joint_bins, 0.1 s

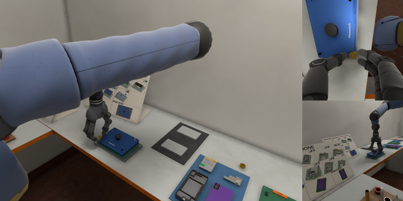R joints 96 28 -113 123 -71 -7 17, 579 -74 69, 0 0 -100, -97 26 0, 31, tips 0 -28 176, 15 26 178, -15 27 178. Torso joints 734. Base. Camera -61 -608 695, 82 34 -47, 40 -91 4

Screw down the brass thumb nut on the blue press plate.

132 127 125 129 131 130 93 53 128 128 128 128 128 128 128 128 128 125 128 128 128
